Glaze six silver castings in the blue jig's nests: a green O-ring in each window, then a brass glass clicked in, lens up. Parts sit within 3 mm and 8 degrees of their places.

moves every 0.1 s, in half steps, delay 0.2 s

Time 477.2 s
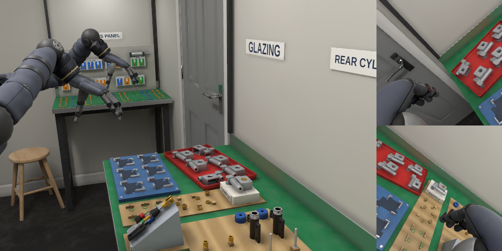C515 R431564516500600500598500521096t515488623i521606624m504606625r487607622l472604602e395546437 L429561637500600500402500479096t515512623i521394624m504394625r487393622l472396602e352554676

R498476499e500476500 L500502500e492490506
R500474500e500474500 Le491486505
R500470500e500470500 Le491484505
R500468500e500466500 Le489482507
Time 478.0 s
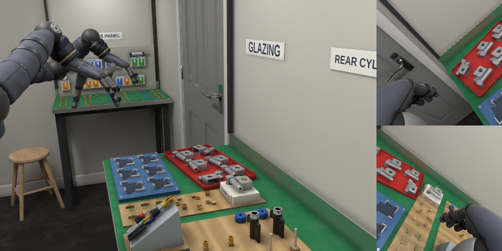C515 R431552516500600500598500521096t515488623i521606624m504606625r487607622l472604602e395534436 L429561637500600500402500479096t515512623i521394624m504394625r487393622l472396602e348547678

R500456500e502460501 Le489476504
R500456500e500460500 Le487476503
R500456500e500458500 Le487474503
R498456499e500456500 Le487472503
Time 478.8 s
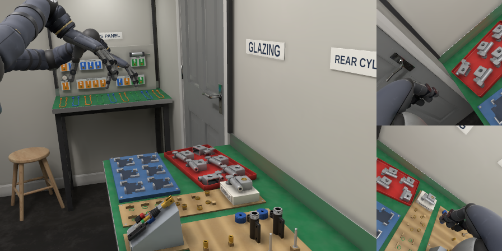C515 R431533516500600500598500521096t515488623i521606624m504606625r487607622l472604602e395515437 L429561637500600500402500479096t515512623i521394624m504394625r487393622l472396602e343536680

R500464500e500462500 Le492474501
R501464498e498462499 Le492474501
R500464500e498462499 Le493474499
R500466500e498464499 Le493474499
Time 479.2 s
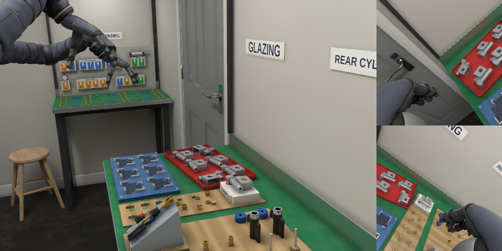C515 R431524516500600500598500521096t515488623i521606624m504606625r487607622l472604602e395507437 L429561637500600500402500479096t515512623i521394624m504394625r487393622l472396602e342530680

R500470500e498466499 Le493474499
R500474500e498470499 Le496478499
R500476500e498476499 Le496484499
R498480499e500480500 L500498500e497488500
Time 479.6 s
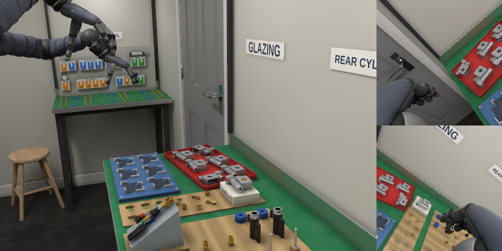C515 R431516516500600500598500521096t515488623i521606624m504606625r487607622l472604602e395499437 L429561637500600500402500479096t515512623i521394624m504394625r487393622l472396602e340524680

R500482500e500484500 Le498488499
R499486502e502488501
R499490502e502492501
Re500496500
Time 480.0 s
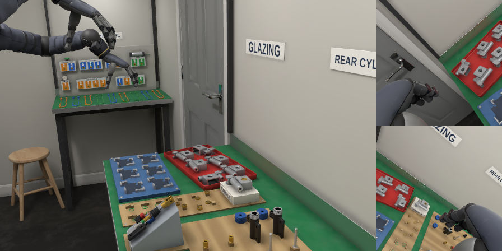C515 R431512516500600500598500521096t515488623i521606624m504606625r487607622l472604602e395494436 L429561637500600500402500479096t515512623i521394624m504394625r487393622l472396602e339521680

hold
hold
hold
hold
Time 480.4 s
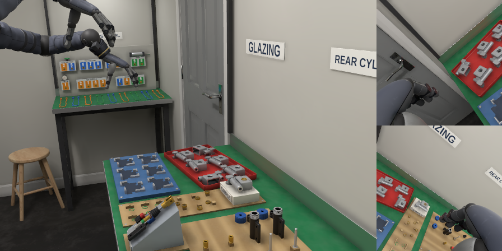C515 R431511516500600500598500521096t515488623i521606624m504606625r487607622l472604602e395493436 L429561637500600500402500479096t515512623i521394624m504394625r487393622l472396602e339521680

B500500499
B503500493
B509500481
R503500497 B515500467
L508502496 B520499456
L508502494 B525499446
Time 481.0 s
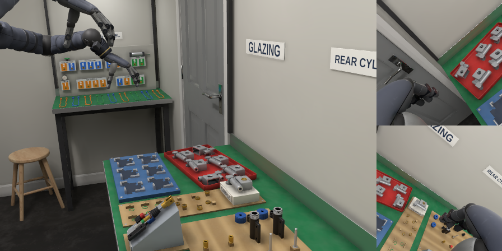C515 R431510514500600500598500518096t515488623i521606624m504606625r487607622l472604602e394493435 L432561634501600500402500481096t515512623i521394624m504394625r487393622l472396602e344521679

R504502495 B529498439
B532498432
L500498497 B534498428
R500500497 B534498427
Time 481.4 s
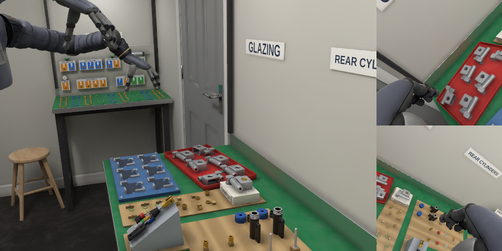C515 R435511498500600500600500505096t515488623i521606624m504606625r487607622l472604602e385493423 L452561617500600500400500495096t515512623i521394624m504394625r487393622l472396602e376521673

R500500497 B534498426
B533498427
B532498432
B529498439
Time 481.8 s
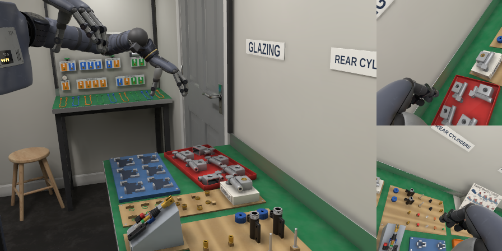C515 R436511469500600500598500480096t515488623i521606624m504606625r487607622l472604602e371493410 L483561580500600500402500520096t515512623i521394624m504394625r487393622l472396602e418521655

B524498448
L497498503 B519499458
R496498505 L496498505 B515499470
L496498507 B509499482
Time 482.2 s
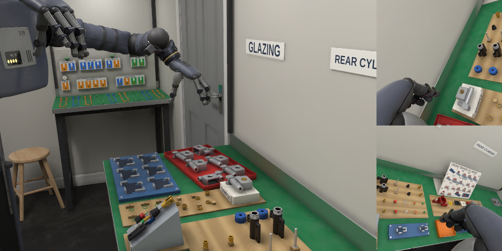C515 R432511446500600500592500461096t515488623i521606624m504606625r487607622l472604602e356493402 L499561546500600500408500539096t515512623i521394624m504394625r487393622l472396602e450521633

R501498506
L498498506
hold
hold
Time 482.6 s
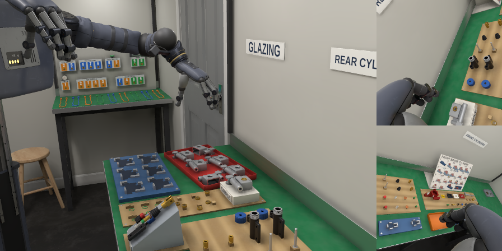C515 R430511439500600500590500456096t515488623i521606624m504606625r487607622l472604602e352493400 L503561535500600500410500544096t515512623i521394624m504394625r487393622l472396602e460521625

hold
hold
hold
hold
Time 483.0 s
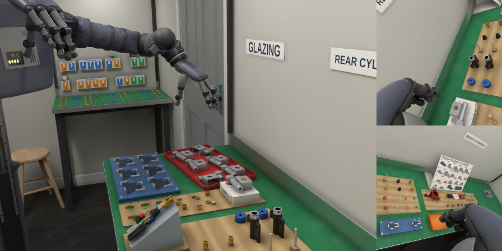C515 R430511440500600500590500456096t515488623i521606624m504606625r487607622l472604602e352493400 L502561537500600500410500544096t515512623i521394624m504394625r487393622l472396602e459521626

hold
hold
hold
Lr500503501
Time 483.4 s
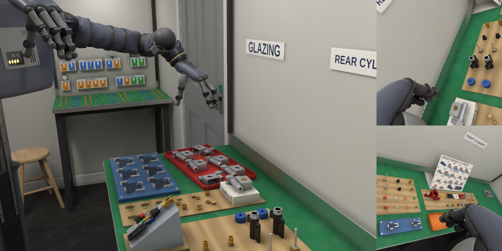C515 R430511440500600500590500456096t515488623i521606624m504606625r487607622l472604602e352493400 L503561536500600500410500544096t515512623i521394624m504394625r487393622l472396602e459521625

Li501500500m501500500r500525500l501510505
Li502500500m502500500r501555484l504540505
Li502500500r502559458l507562483
Lr502538446l506552457
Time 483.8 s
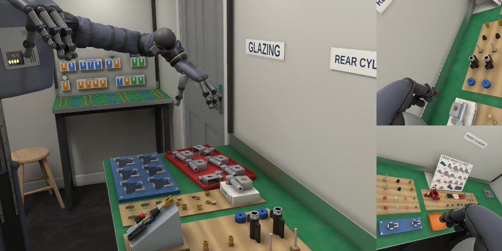C515 R430511440500600500590500456096t515488623i521606624m504606625r487607622l472604602e352493400 L503561536500600500410500544096t515512623i521394624m504394625r488401623l472398603e459521625

Lr501512462l503524456
Lr501501485l500502475
Lr500499497l500499491
Lr500500498l500499497
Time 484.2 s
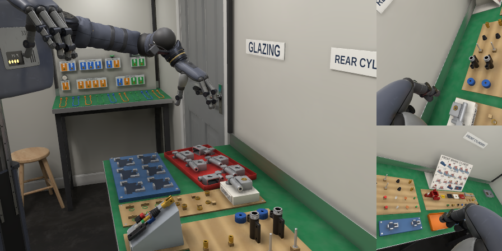C515 R430511440500600500590500456096t515488623i521606624m504606625r487607622l472604602e352493400 L503561536500600500410500544096t515512623i523394624m506394625r490460575l479462577e459521625

L498500499
L498502496l501500499
L494502492497502500500e498514496
L492504488494502501500e495522496
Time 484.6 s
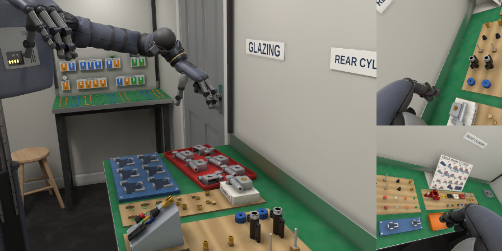C515 R430511440500600500590500456096t515488623i521606624m504606625r487607622l472604602e352493400 L503561536500600500410500544096t515512623i523394624m506394625r490460566l478461561e459521625

L491506485494500501500e496526492
L488506483493500499500e494532492
L487508481492500501500e491538492
L486510483489500501500e486544491
